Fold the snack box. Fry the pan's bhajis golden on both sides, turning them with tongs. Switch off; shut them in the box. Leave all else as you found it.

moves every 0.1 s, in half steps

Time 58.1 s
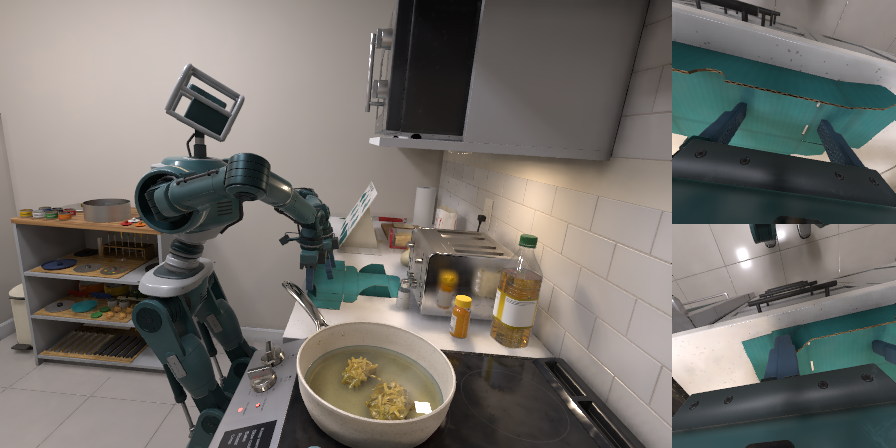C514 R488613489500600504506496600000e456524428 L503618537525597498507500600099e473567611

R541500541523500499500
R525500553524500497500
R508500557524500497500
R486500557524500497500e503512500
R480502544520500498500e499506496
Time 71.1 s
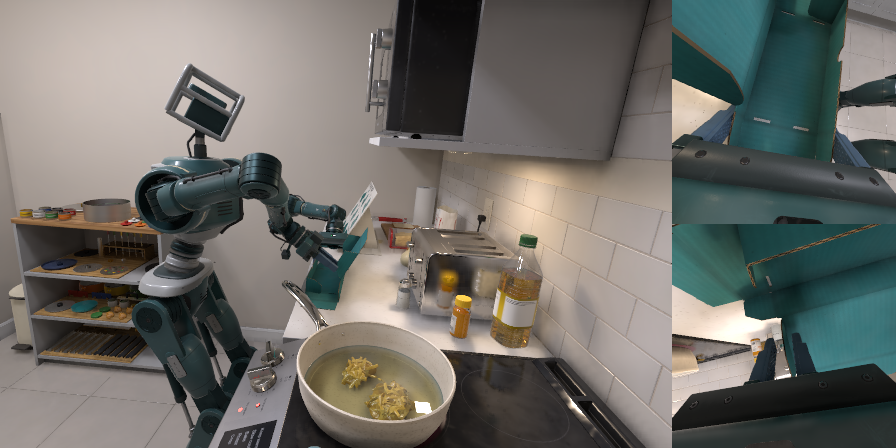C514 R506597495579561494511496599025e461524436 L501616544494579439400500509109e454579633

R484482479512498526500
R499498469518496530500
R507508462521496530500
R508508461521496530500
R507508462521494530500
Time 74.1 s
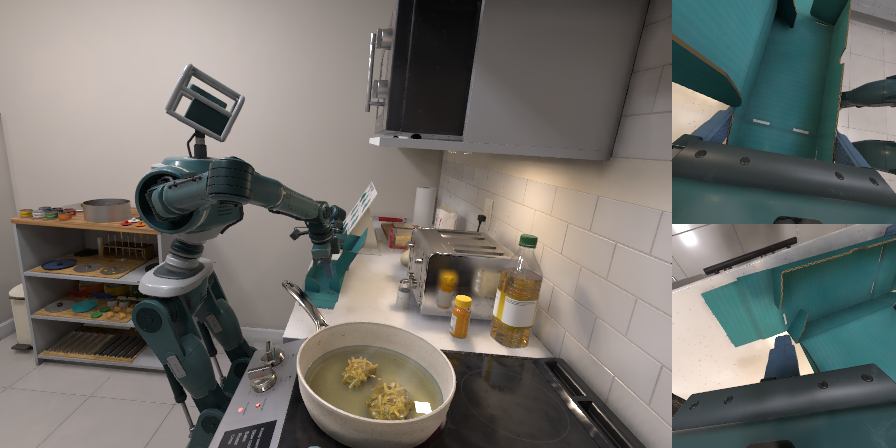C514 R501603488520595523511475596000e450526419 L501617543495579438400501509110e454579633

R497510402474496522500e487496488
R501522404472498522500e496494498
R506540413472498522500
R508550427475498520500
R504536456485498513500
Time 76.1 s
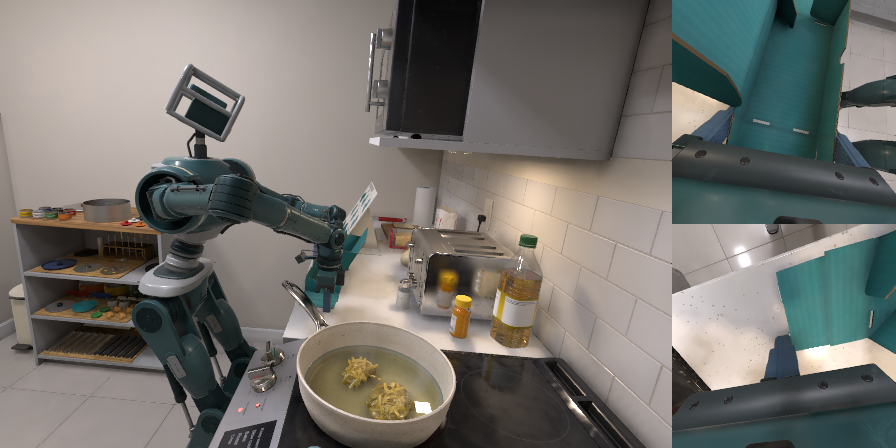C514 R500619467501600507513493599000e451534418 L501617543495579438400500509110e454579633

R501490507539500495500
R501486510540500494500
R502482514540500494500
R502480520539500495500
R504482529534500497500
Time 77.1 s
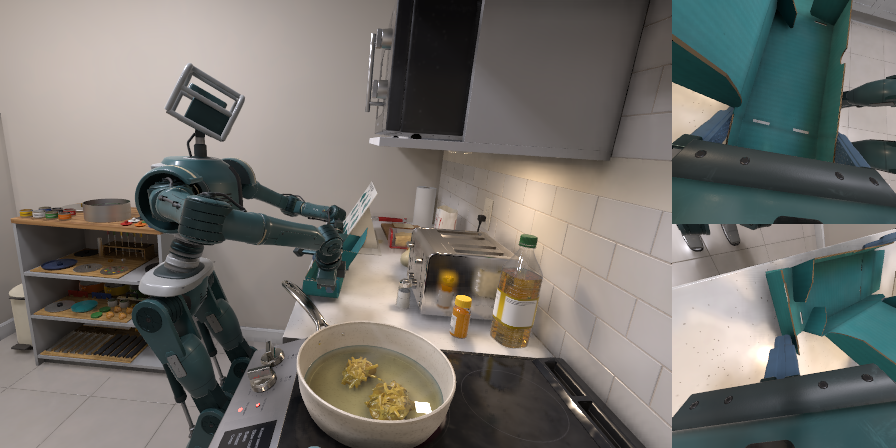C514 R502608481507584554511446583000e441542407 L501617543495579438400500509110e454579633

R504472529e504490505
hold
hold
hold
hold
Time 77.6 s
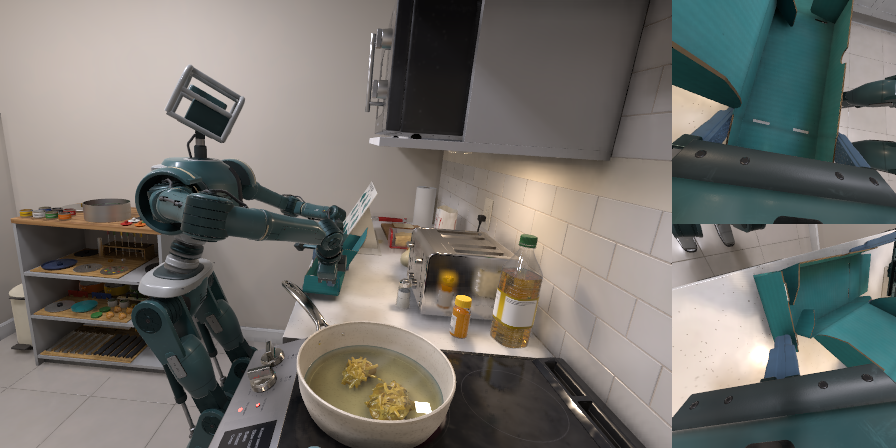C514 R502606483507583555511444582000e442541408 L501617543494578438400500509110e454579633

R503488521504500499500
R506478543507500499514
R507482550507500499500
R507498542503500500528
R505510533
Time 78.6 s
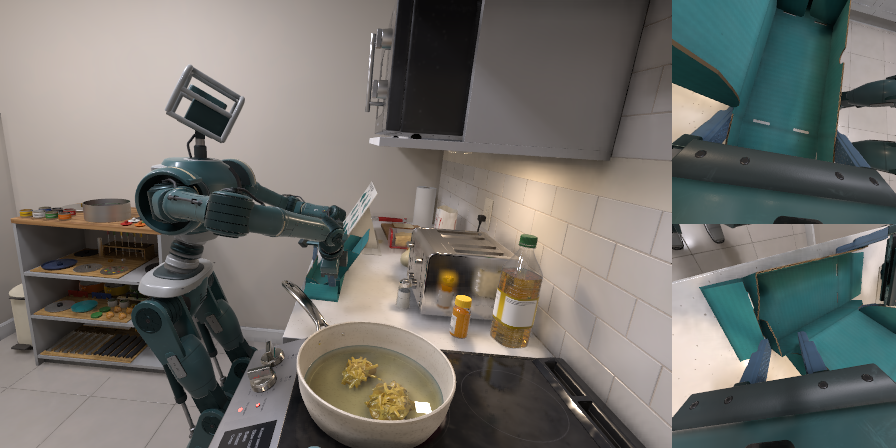C514 R505608497511584553511446584035e450541415 L501617543495579438400501509110e454579633

R508512501467510486500e522444534
R506512498467510484495e519440537
R503512497469510480500
R502512496469510477495
R500514494467510478500e519466540
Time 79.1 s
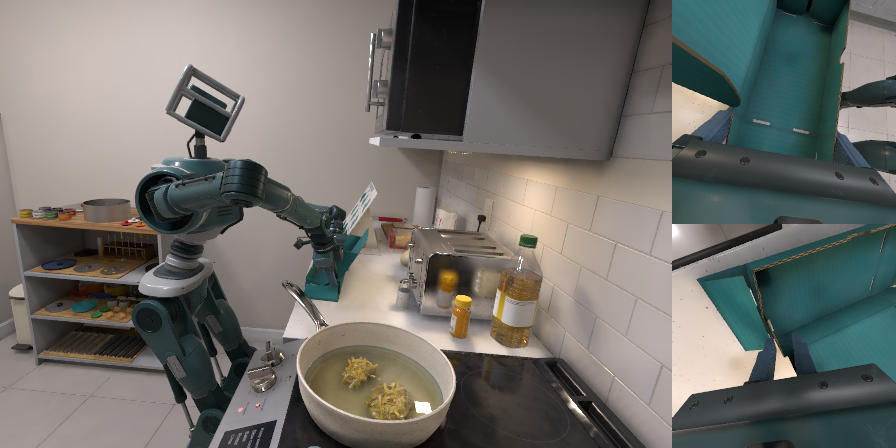C514 R506610497530592525512471595023e455527425 L501617543495579438400501509110e454579633

R500514494469508477496e521492533
R502512493474506480500e518502527
R500508494483506483500
R502508493485504486500
R501508492484504485495
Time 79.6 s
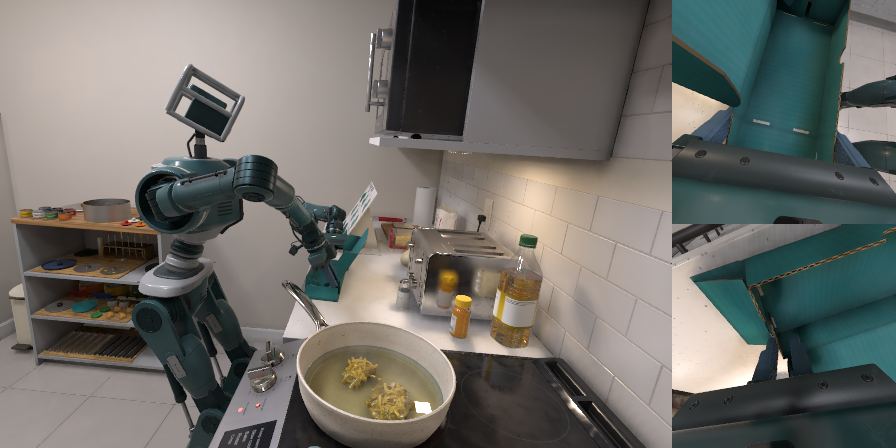C514 R506612496546589506513487598014e459525432 L501617543495578438400501509110e454579633

R501508489480504480500
R502506490479504473496
R501504489481504469500
R501502492484502466494
R499500493487502464500
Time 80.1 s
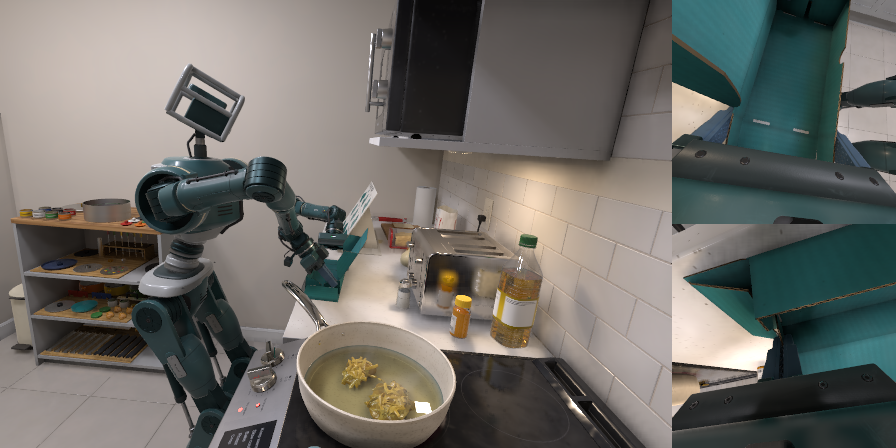C514 R506612495568573492513499599002e463526439 L501617543495578438400501509110e454579633

R499500498491500465500
R499502498497500479500
hold
R499502498499498498500
hold
hold
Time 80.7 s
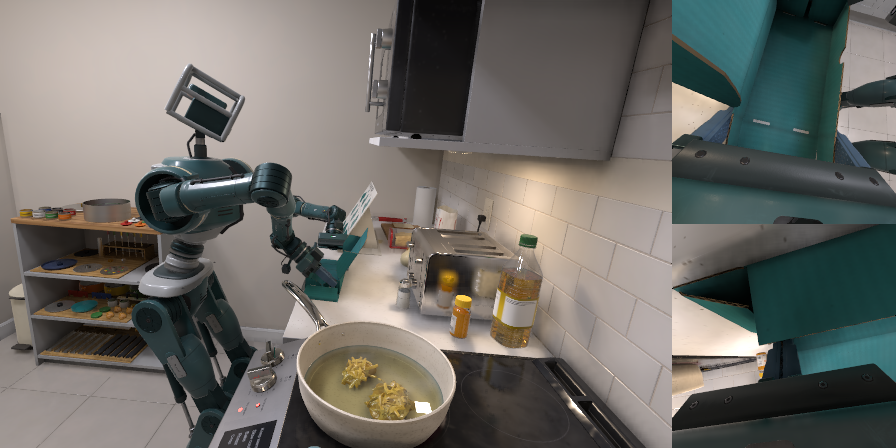C514 R506611494577563490514500599001e465529442 L501617543495578438400501509110e454579633

R500500500500498500515
R497496500500498503539
R483478496501500513500
R470464487502502527500
R467460481505500536500
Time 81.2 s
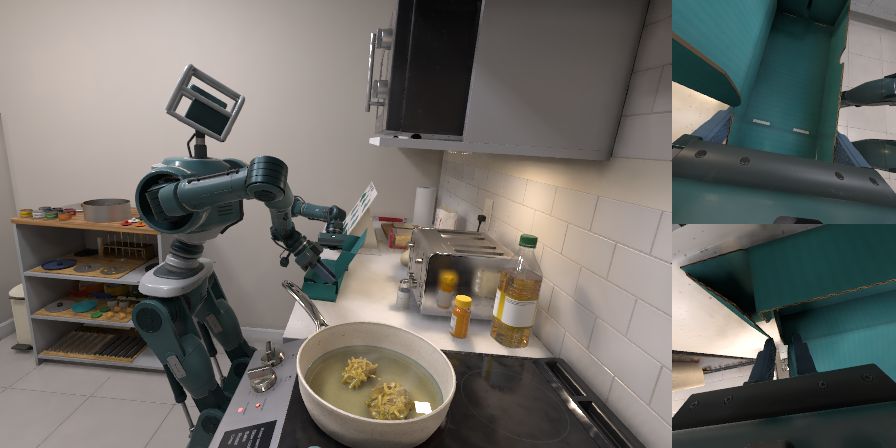C514 R503607494571570491513500599029e463524439 L501617543493578438401501511110e454579632

R476464479507500539500
R485470476510498536500
R489476472512498535500
R491486468512498535500
R491494468512498535500e467496460
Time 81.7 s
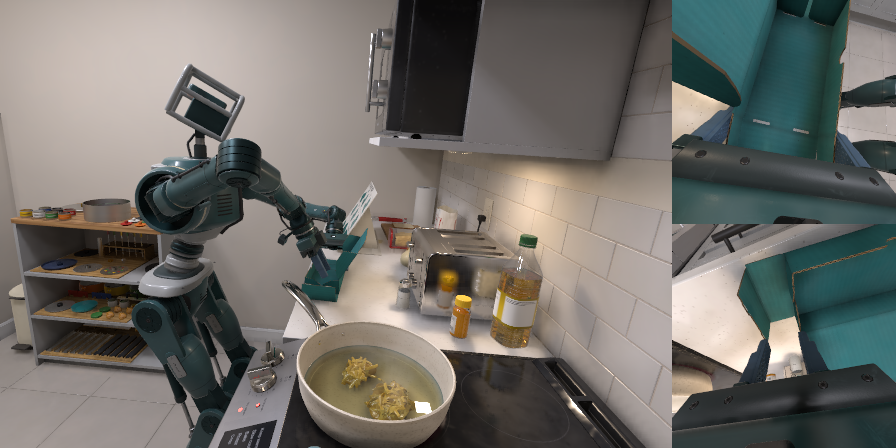C514 R498600487545589499513495599040e451517425 L501617543494578438400500510110e454579633

R492500467512498535500
R494502468511498530500
R496502480507498520500
hold
R500500500
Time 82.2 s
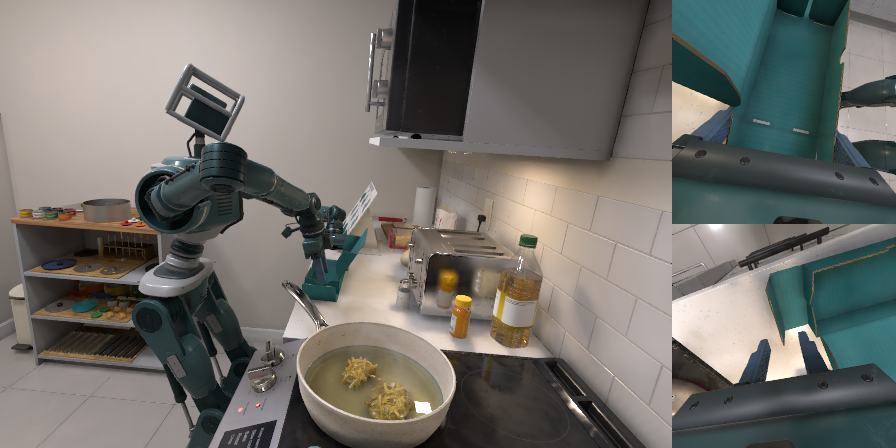C514 R497600481525597507513489599040e447519419 L501617543494578438400500510110e454579633

hold
R500506500500500500478
R501532502500500503500
R501558502498500504500
R501556502498500504500
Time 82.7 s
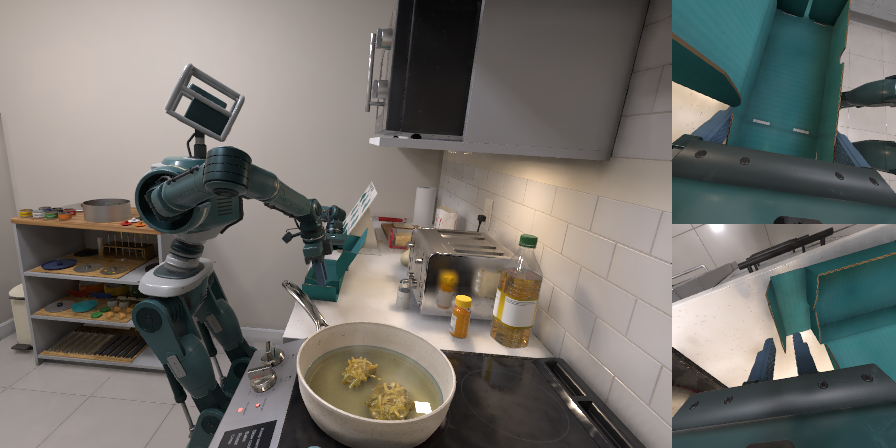C514 R497606481523597506513490599021e449521420 L501617543494578438400500510110e454579633

R501538502498500504500e515532502
R500518500e506526495
hold
R500500500
R500500500500500500482
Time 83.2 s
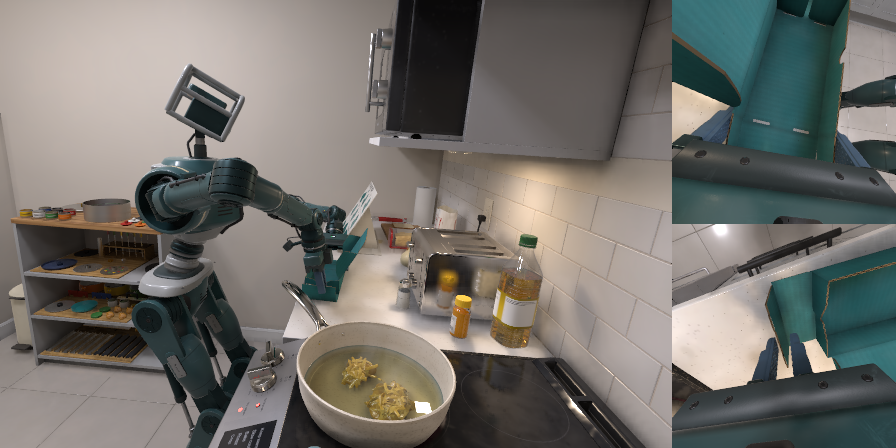C514 R497611482522597506513491599018e451526420 L501617543494578438400500510110e454579633

hold
hold
hold
R501498502
R502482506493500501500
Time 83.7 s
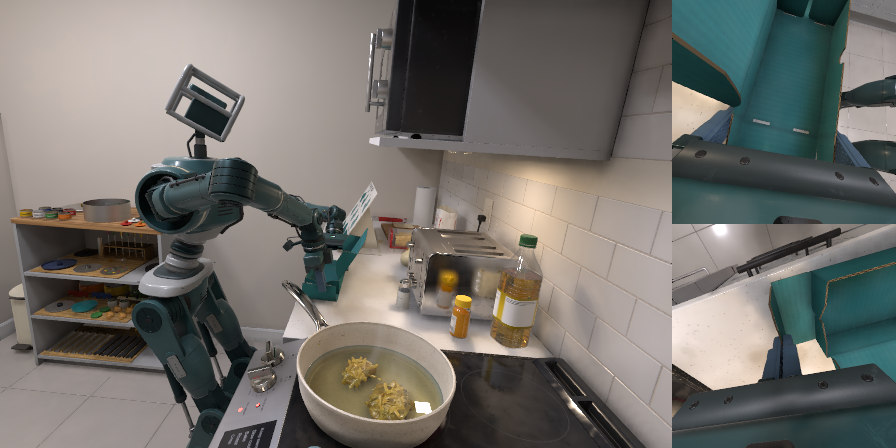C514 R497610482522597505513492599001e451526420 L501617543494578438400500510110e454579633

R502466511486500502500
R503460521481500503500
R502464530481500503500
R505470539483500502500
R504476544484500500500
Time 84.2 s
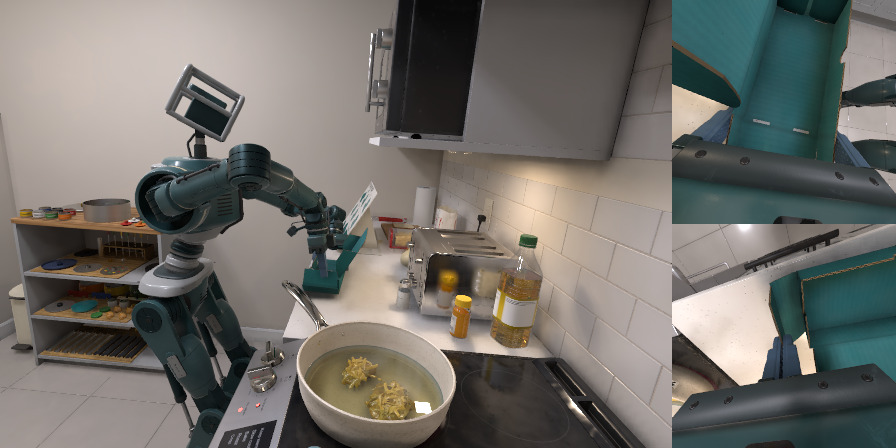C514 R498601488519598489513509599001e456519431 L501617543494579439400501510110e454579633

R507482547484500500500
R507490544486500502500
R505496530
R502500511497500500529
R501498502
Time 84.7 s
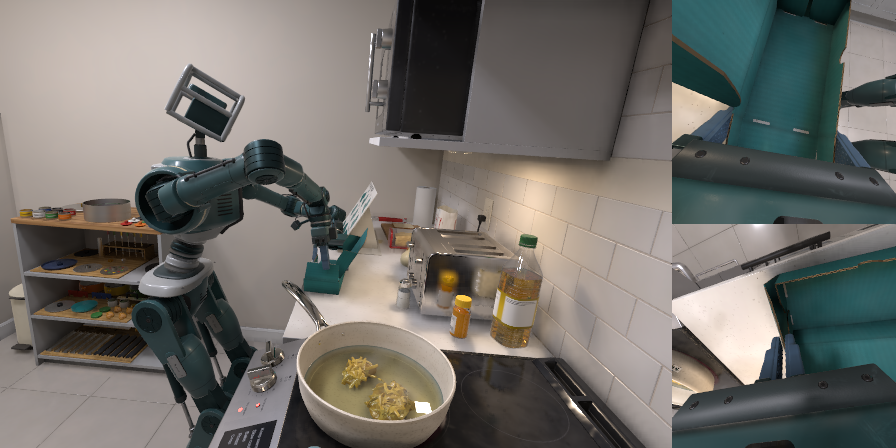C514 R499599495518596480513518598011e461517443 L501617543494579438400501510110e454579633

hold
R500496500
R500496497503500500512
R502492490517500501500
R503490482531500502500e469508429
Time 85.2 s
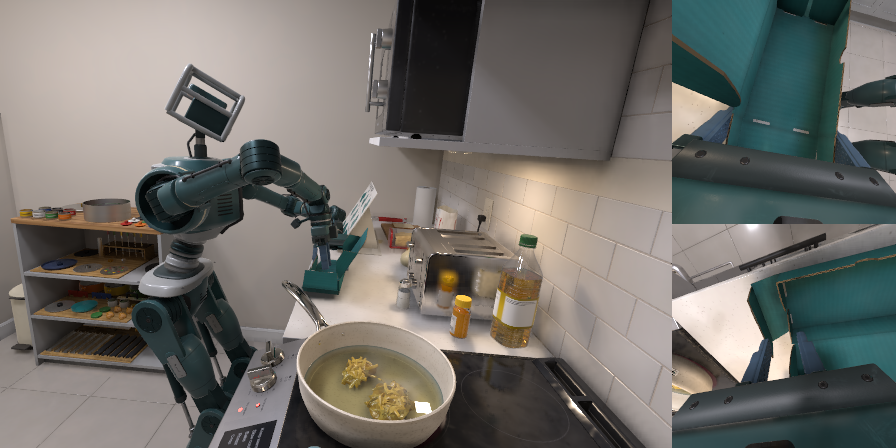C514 R499597494518598488513510599036e460517440 L501617543494578438400501510110e454579633

R503490473538500504500
R503492470538500504500
R504498468539500505500
R502506466539498505500
R505514469539496505500
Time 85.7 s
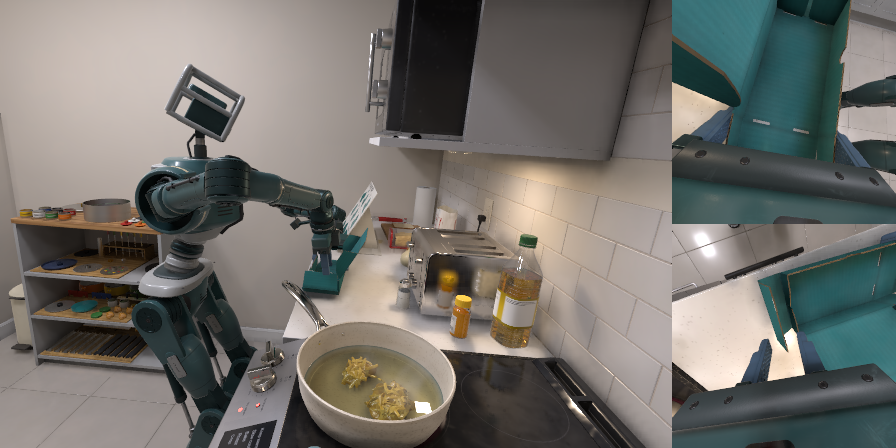C514 R500597486514596523513475596036e449525418 L501617543495579438400501510110e454579633

R507520475539496505500
R508526482539496505500
R506530489535498504500
R505522493523498501500
hold
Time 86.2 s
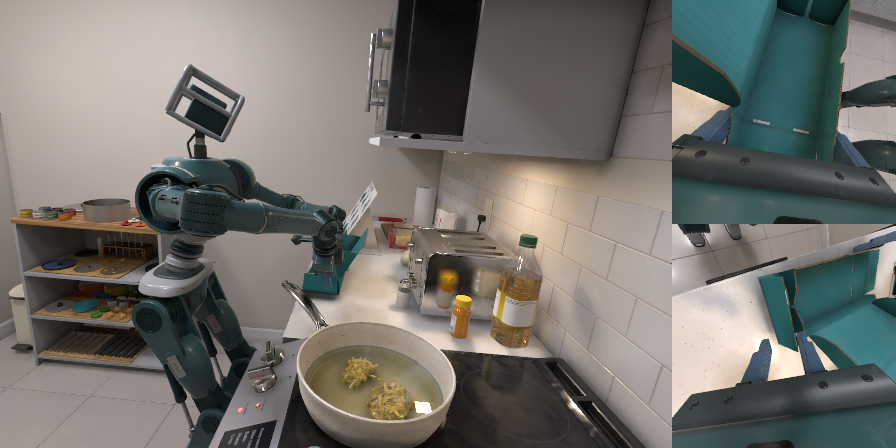C514 R501603483510586549511450586036e441539407 L501617543495579438400501510110e454579633

hold
hold
R494506502506500500514
R490514506511500498526
R493522514514500498500
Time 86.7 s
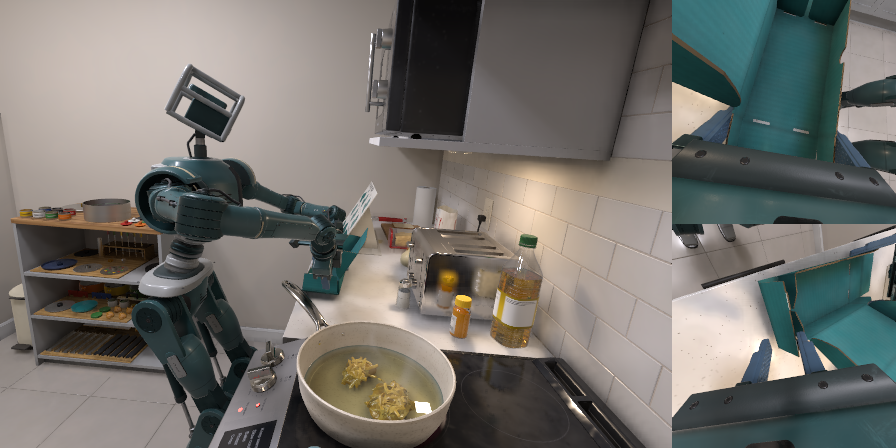C514 R500605483511584554511445583036e440541406 L501617543495579438400501510110e454579633

R499526523514500498534e504516502
R503526534
R507520542
R507508544
R506496540
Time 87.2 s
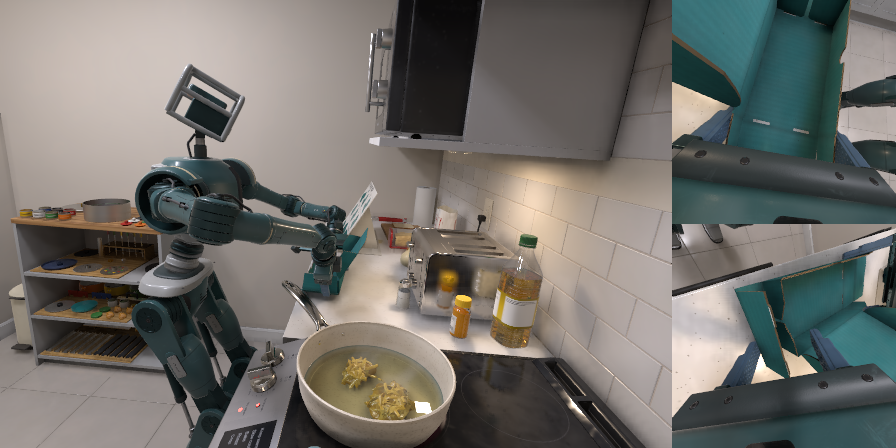C514 R501609493511581558511441580070e444543409 L501617543495579438400501510110e454579633

R506484537
R505480536
R505480530
R503482524
R501488513
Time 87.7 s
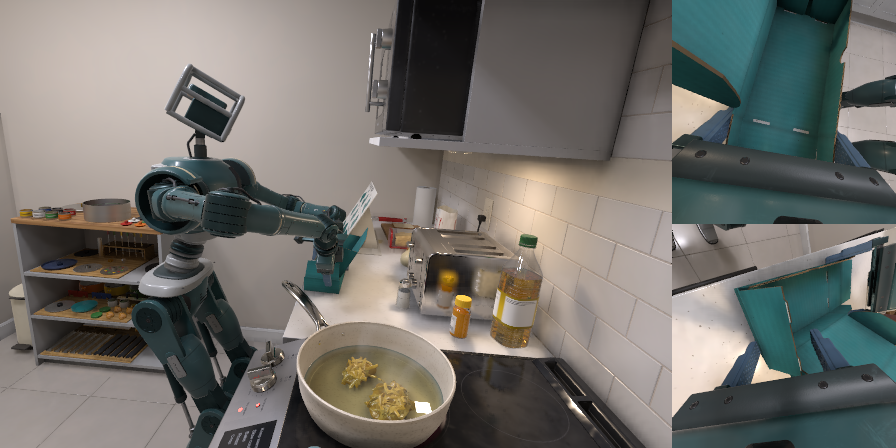C514 R502604501511581557511442581071e449540414 L501617543494578438400500510110e454579633

hold
hold
R501500502
R501496502
R501480502
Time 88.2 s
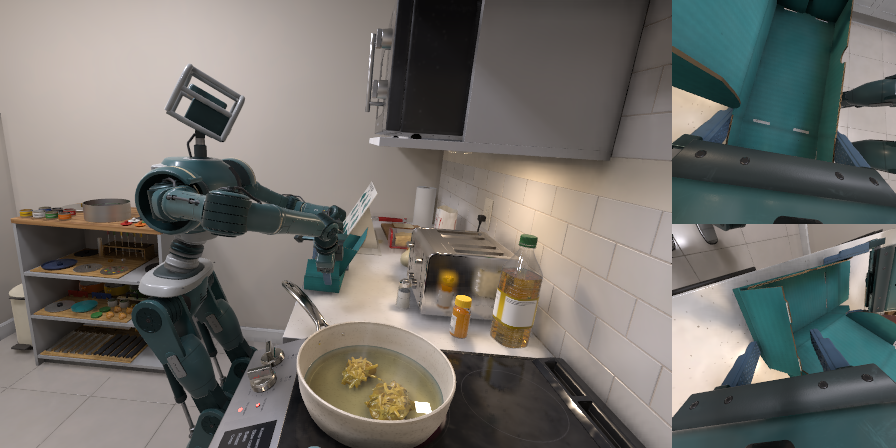C514 R502604501511581557511442581071e449540414 L501617543494578438400500510110e454579633

R501464502500500500495
R500456503e494474500
R501458507500500500490
R502476517
R504496526501500502490
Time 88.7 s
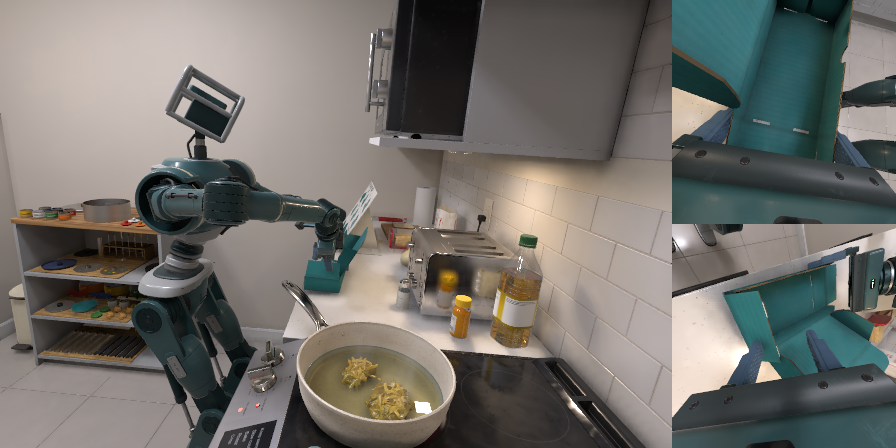C514 R502595503511581557511442581057e449535415 L501617543494579438400500510110e454579633

R504516526
R504526520502500499484
R502534506
R500534497500500500482
R498526483
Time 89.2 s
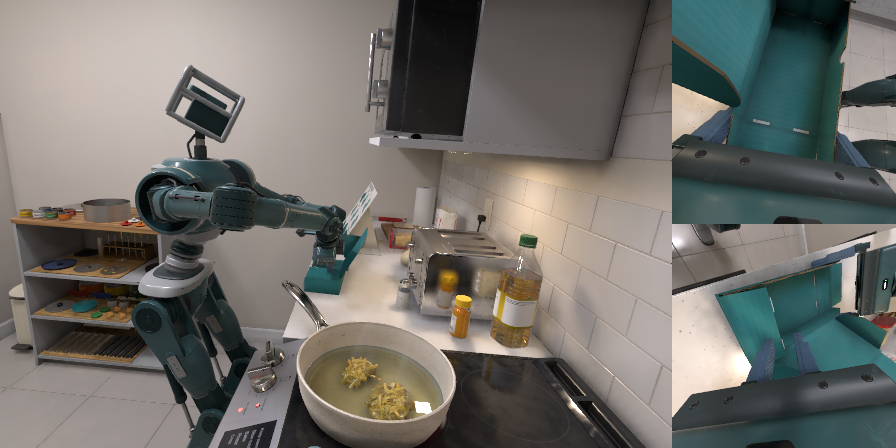C514 R502602506511581558511441580024e452538417 L501617543494579439400501510110e454579633

R497516476500500500494
R498508473494500500500
R497502476487500501511
R497498479477500504500
R497500479470500505516e514460522
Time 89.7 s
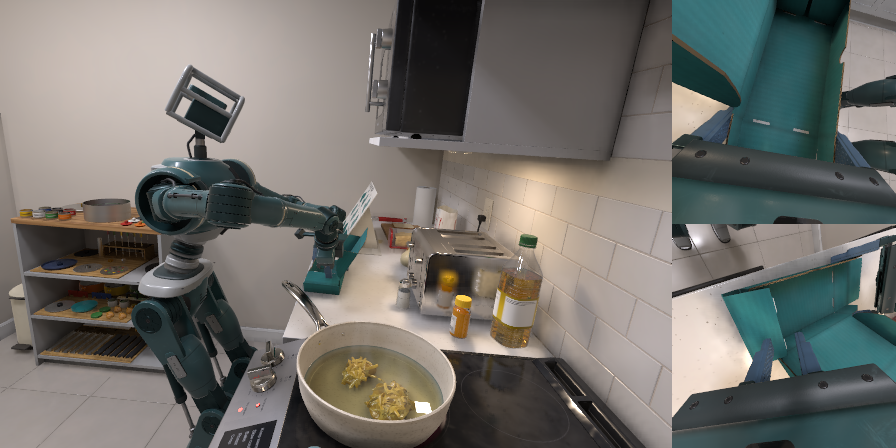C514 R501603499510587548511451587036e450537416 L501617543495579438400501509110e454579633

R500508484e513470521
R503520492494502500500e504498505
R516528497505502496500e500524494
R530524501510504494500e502526496
R526522499509502495500
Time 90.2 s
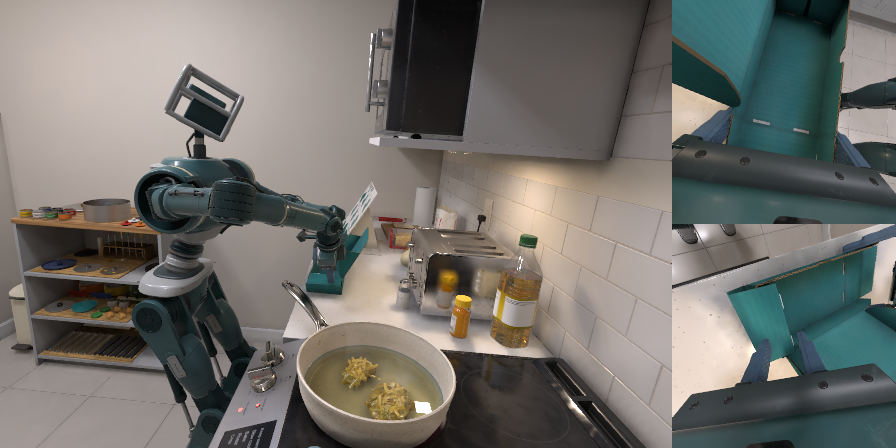C514 R504605498512588546512452587037e452536417 L501617543496579438400501507110e454579633

R516522500505502496503
hold
hold
hold
hold
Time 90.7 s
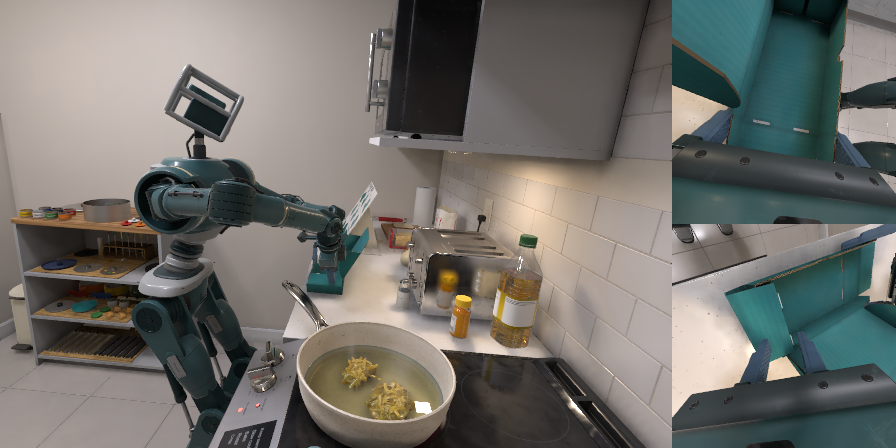C514 R504605497512587547512452587039e451536417 L501617543496579438400501507110e454579633

R503512500489492502492
R499502498474488507476
R498498494466490506500
R497500484464496502500
R498504483467500502500
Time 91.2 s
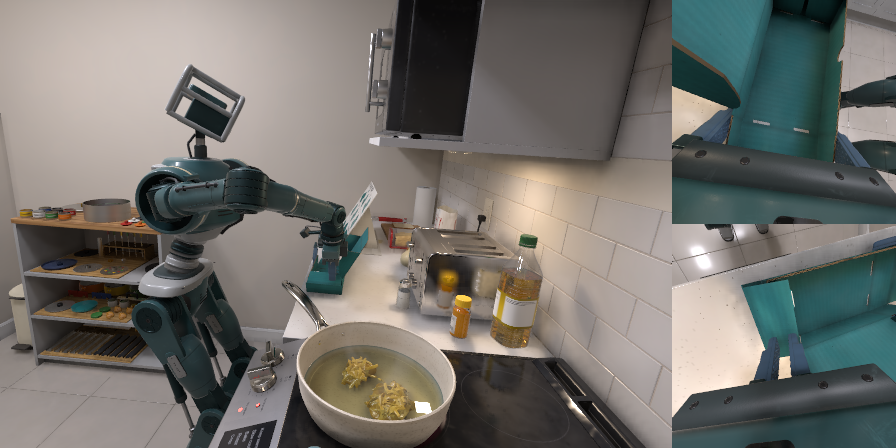C514 R504606495506597524509476597015e456530425 L501617543495579439400500509110e454579633

R499508487472500501511
R499506490480500502500
R499506487490500501519
R498504486
R500502484500500500516
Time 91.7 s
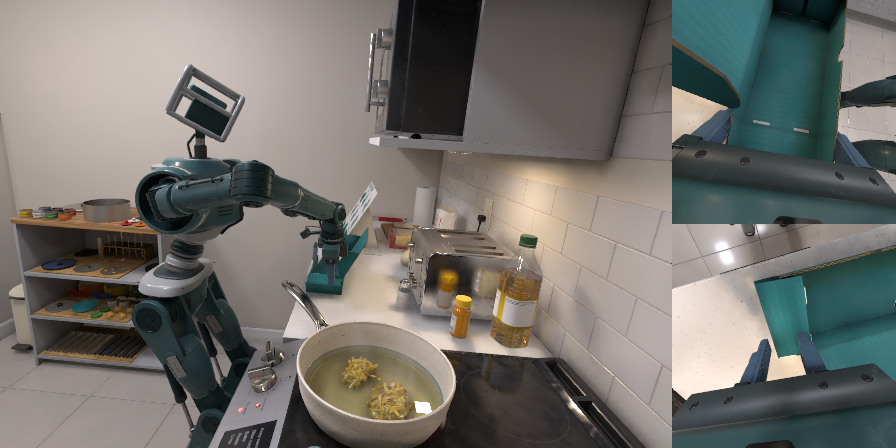C514 R503607492505599512509487599042e458527429 L501617543495579439400500509110e454579633

R498502486e493494492
R499502487506500500500
R499506493518500500500
R500508497527500498500
R500506500521500497500
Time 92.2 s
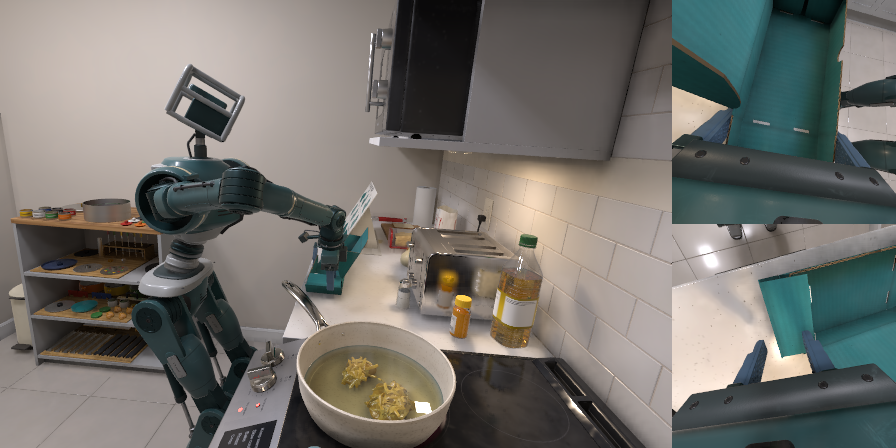C514 R503608489506597525509474596050e455530423 L501617543494579438400500509110e454579633

hold
R501500502
hold
hold
R502502506513500499497
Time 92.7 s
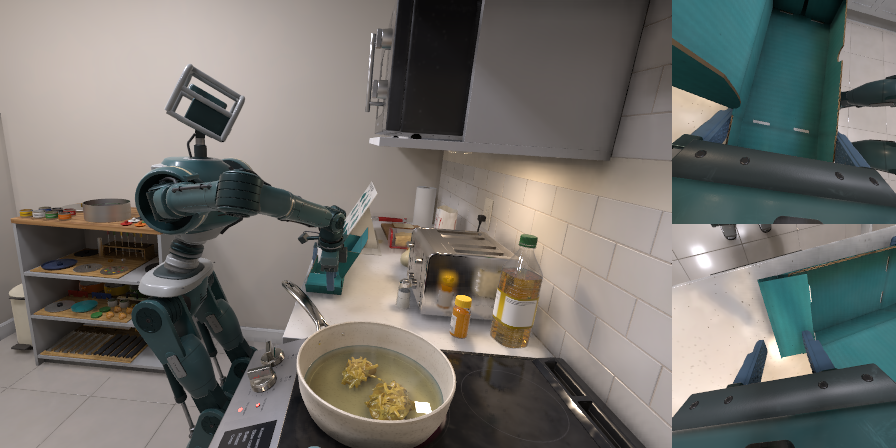C514 R503608490506596528508472596049e454531421 L501617543494579438400500509110e454579633

R505502514527500498494
R507502517530502498500
R504500520524500497497
R503498521517500498500
R503500524510500499500
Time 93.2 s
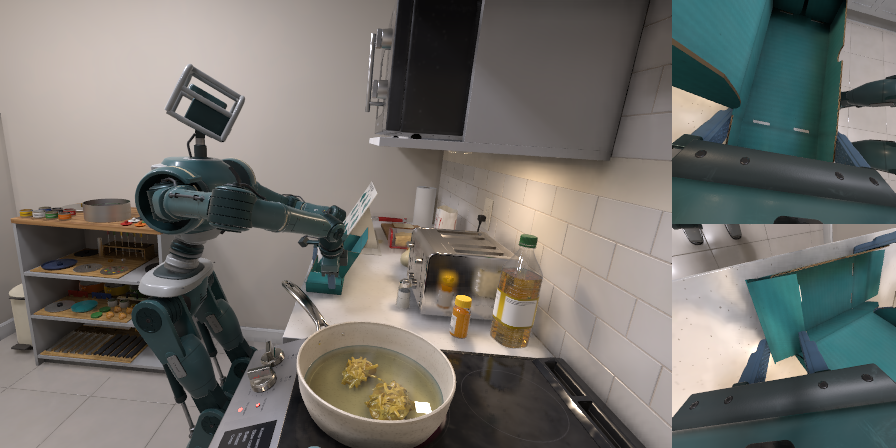C514 R504608495508588547508452587041e451538416 L501617543494579438400500509110e454579633

R513500521503502497500
R521500518498504491493
R518504508488506486500
R508510501477510483495e512452526
R503512497470510478500e515442535
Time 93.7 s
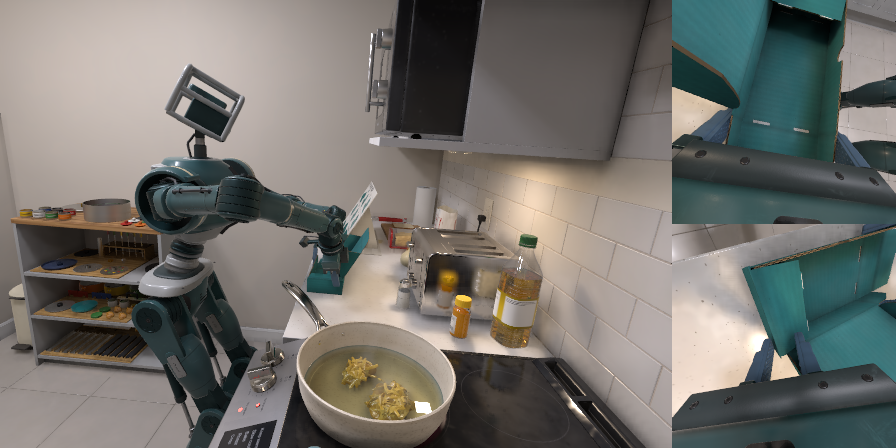C514 R507609497520591537508461592030e454534420 L501617543495579439400500509110e454579633

R503514497469510477494e517450541
R502518496469510477500e518462542
R500518497470508475493e520472544
R500514497476506479500
R500508500483504483500
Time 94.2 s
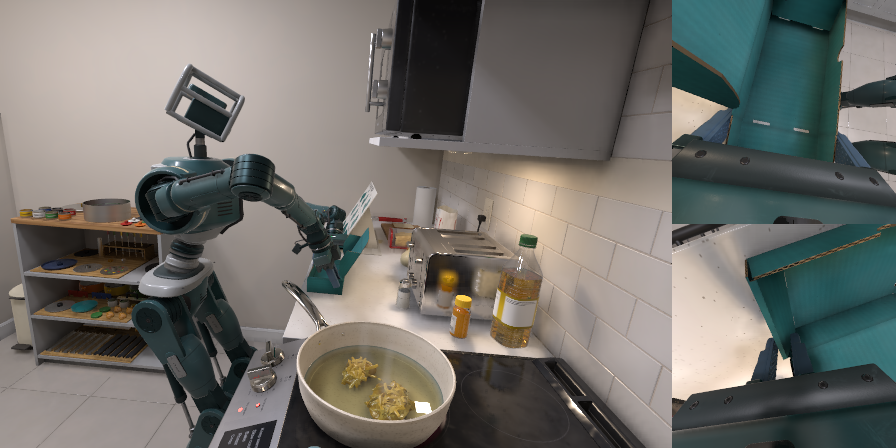C514 R508612496540591512509483598019e458524430 L501617543495579438400500509110e454579633

R502508499487502485500
R502508499487502485493e511510512
R502506496484504479494e514514517
R502504496481502472494
R502502493482502468500
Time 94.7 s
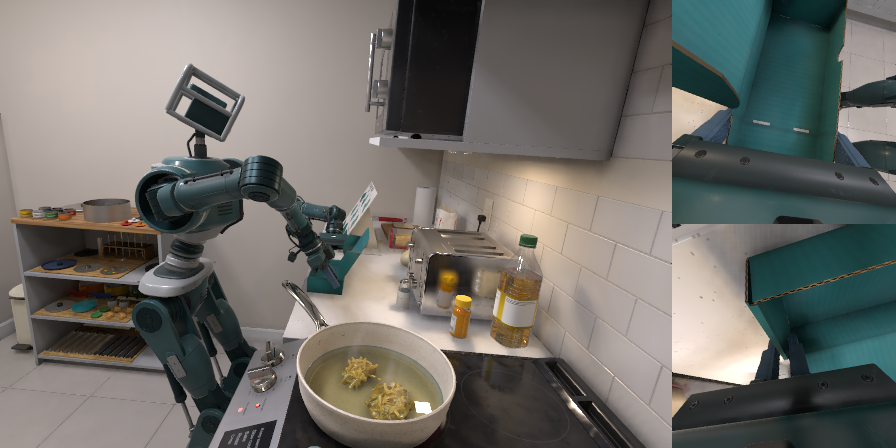C514 R508612495558581498509496600011e461525436 L501617543495579438400500509110e454579633

R501500492485502465493
R502498496491502463495
R502498499495502464500
R502498499499500477500
R500500500
